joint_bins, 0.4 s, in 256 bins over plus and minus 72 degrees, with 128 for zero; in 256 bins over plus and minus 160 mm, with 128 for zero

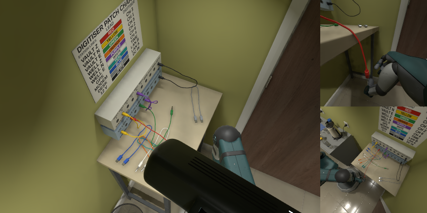R joints -33 81 125 -81 51, 382 249 735, 12 63 -77, 99 -10 7, 22, tips 17 21 106, 17 72 108, 7 44 74. Torso joints 713. Base. Camera -107 192 2004, 49 29 -82, 46 -89 -4

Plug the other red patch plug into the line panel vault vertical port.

125 130 120 136 127 57 128 128 128 128 128 128 128 128 128 128 128 128 128
